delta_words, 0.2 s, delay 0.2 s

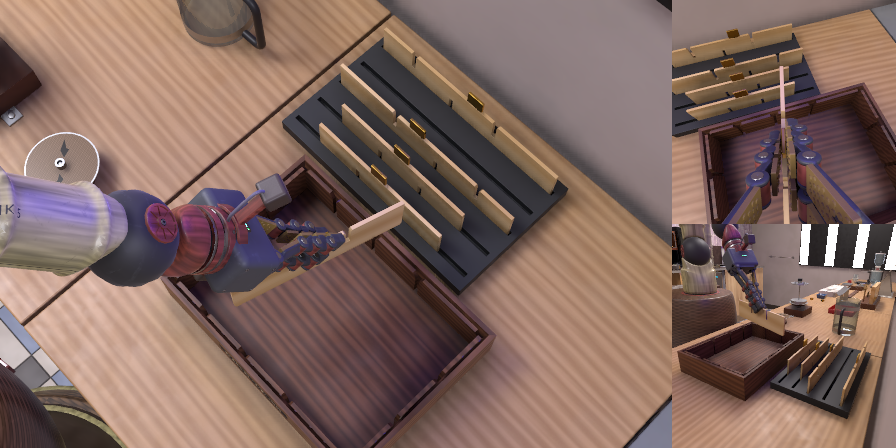R -48 967 377, 53 79 29, 48 0 -88, 4. Base. Camera 1148, -3 92 38, 100 3 0

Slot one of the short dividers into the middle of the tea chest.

R left 14 down 20 near 16 tipaway 1 ccw 14 tipright 2 close 4
